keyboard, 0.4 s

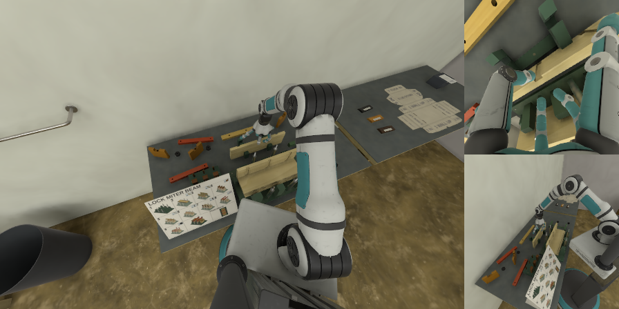R 173 798 583, 0 100 0, 36 -1 -93, 46, tips 0 -31 147, 111 -36 131, 18 25 147, -18 25 147, -110 -36 131. Base. Camera 949, 0 86 50, 100 0 0

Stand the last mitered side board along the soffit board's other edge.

> f13 s1 x1
